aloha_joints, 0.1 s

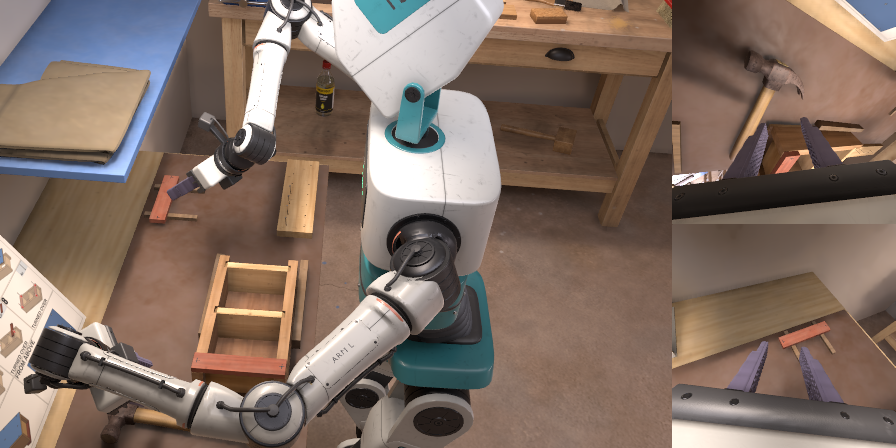R joints 117 21 -119 119 -114 87 129, 509 -153 1005, 62 -33 -71, -50 -87 -3, 52. L joints 68 48 -56 67 102 -108 49, 479 297 947, -28 -46 -84, 52 -81 27, 55. Torso joints 370. Base. Camera 195 1024 1974, 0 -75 -66, -100 -5 6
[1.183, 0.843, -0.974, 1.172, 1.779, -1.885, 0.861, 0.43, 2.042, 0.366, -2.073, 2.072, -1.995, 1.523, 2.254, 0.41, 0.370, 0.000, 0.000, 0.000]

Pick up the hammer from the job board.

[1.221, 0.851, -1.036, 1.237, 1.714, -1.853, 0.780, 0.43, 2.044, 0.366, -2.072, 2.072, -1.993, 1.524, 2.253, 0.41, 0.370, 0.000, 0.000, 0.000]
